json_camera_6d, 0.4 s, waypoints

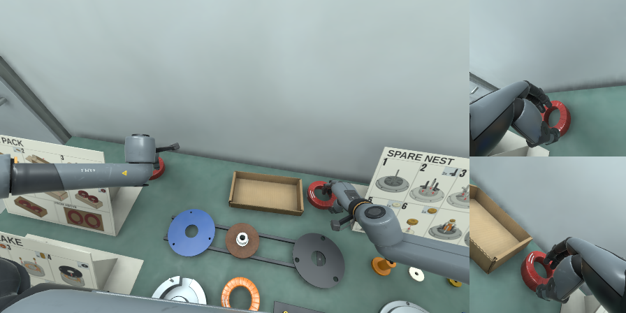R 322 149 716, -1 43 90, -3 -90 43, 42, tips 16 18 124, 26 76 125, 6 76 124, -13 40 67. L -291 14 764, -5 60 80, 47 72 -51, 42, tips 17 -17 124, 26 -76 124, 6 -76 124, -13 -40 67. Base. Head 6 52. Camera 717, 0 -61 -79
{"right": {"position": [0.322, 0.149, 0.716], "rotation": [-1.000, 0.024, -0.018, -0.030, -0.902, 0.431], "gripper": 0.042, "thumb": [0.016, 0.018, 0.124], "index": [0.026, 0.076, 0.125], "middle": [0.006, 0.076, 0.124], "ring": [-0.013, 0.040, 0.067]}, "left": {"position": [-0.291, 0.014, 0.764], "rotation": [0.881, -0.348, 0.319, 0.469, 0.722, -0.509], "gripper": 0.042, "thumb": [0.017, -0.017, 0.124], "index": [0.026, -0.076, 0.124], "middle": [0.006, -0.076, 0.124], "ring": [-0.013, -0.040, 0.067]}, "base": [0.000, 0.000, 0.000], "head": [0.103, 0.908]}

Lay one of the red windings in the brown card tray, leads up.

{"right": {"position": [0.322, 0.149, 0.716], "rotation": [-1.000, 0.024, -0.018, -0.030, -0.902, 0.431], "gripper": 0.042, "thumb": [0.016, 0.018, 0.124], "index": [0.026, 0.076, 0.125], "middle": [0.006, 0.076, 0.124], "ring": [-0.013, 0.040, 0.066]}, "left": {"position": [-0.309, 0.040, 0.789], "rotation": [0.784, -0.489, 0.383, 0.615, 0.697, -0.368], "gripper": 0.043, "thumb": [0.017, -0.016, 0.124], "index": [0.026, -0.076, 0.124], "middle": [0.006, -0.076, 0.125], "ring": [-0.013, -0.039, 0.067]}, "base": [0.000, 0.000, 0.000], "head": [0.101, 0.906]}
